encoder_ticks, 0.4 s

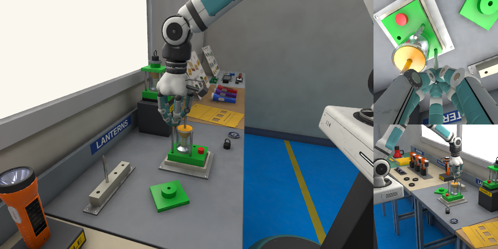R joints 1 29 98 -1 51 -6, 618 -14 168, 2 -2 -100, 99 10 2, 3, tips 0 -9 148, 9 -3 147, 6 8 148, -5 8 149, -9 -3 147. Torso joints 657. Camera 492 548 428, 13 -89 -43, -98 -17 5
2060,2377,3168,2034,2631,1981,3,0,-9,148,9,-3,147,6,8,148,-5,8,149,-9,-3,147,657

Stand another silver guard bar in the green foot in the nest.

2061,2387,3171,2033,2616,1980,0,0,0,144,0,0,142,-2,-2,142,4,-3,141,-3,0,143,657
